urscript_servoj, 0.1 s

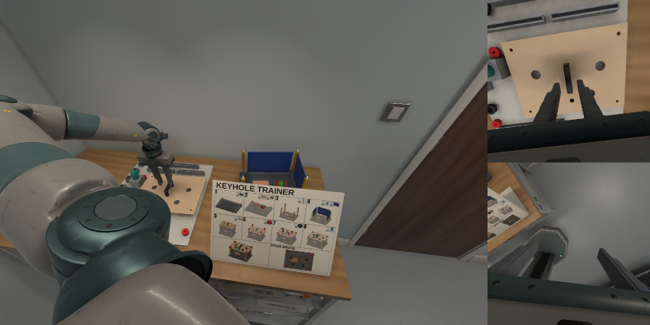R joints 129 47 -99 116 -57 97 -112, 466 -233 502, 0 0 -100, 0 -100 0, 128. L joints 70 109 -103 101 -90 57 34, 247 732 96, 0 1 -100, 67 -74 0, 36. Torso joints 841. Base. Head 47 41. Camera 110 64 724, 51 56 -66, 74 -68 0
servoj([2.2602, 0.8286, -1.7245, 2.0183, -0.9980, 1.6926, -1.9510]) # right
rq_move(0) # right
servoj([1.2167, 1.8938, -1.7904, 1.7640, -1.5701, 1.0023, 0.5949]) # left
rq_move(183) # left
set_torso([0.841])
set_base([0.000, 0.000, 0.0000])
set_head([0.8279, 0.7155])

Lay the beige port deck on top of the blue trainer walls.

servoj([2.2628, 0.8265, -1.7233, 2.0134, -0.9949, 1.6961, -1.9526]) # right
servoj([1.2247, 1.8689, -1.8287, 1.7350, -1.5617, 0.9796, 0.5765]) # left
set_torso([0.839])
set_base([0.000, 0.000, -0.0004])
